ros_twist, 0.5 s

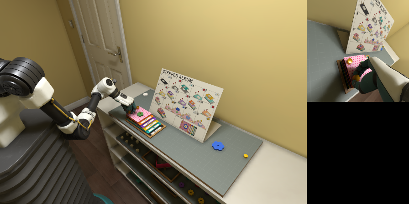R 427 -370 884, 0 0 -100, 1 -100 0, 13, tips 16 31 124, 24 59 125, 6 60 126, -10 42 56, -22 42 51. Base. Camera -468 -675 1558, 82 14 -56, 11 -99 -8

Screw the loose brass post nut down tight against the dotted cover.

twist: {linear: {x: 0.000, y: 0.000, z: 0.002}, angular: {x: -0.01, y: -0.01, z: -0.54}}
gripper: {position: 0.000}
thumb: {thumb_x: 0.000, thumb_y: 0.003, thumb_z: 0.000}
index: {index_x: 0.000, index_y: 0.000, index_z: 0.000}
middle: {middle_x: 0.000, middle_y: 0.000, middle_z: 0.000}
ring: {ring_x: 0.000, ring_y: 0.000, ring_z: 0.000}
little: {little_x: 0.000, little_y: 0.000, little_z: 0.000}
cmd_vel: {linear: {x: 0.000, y: 0.000}, angular: {z: 0.000}}
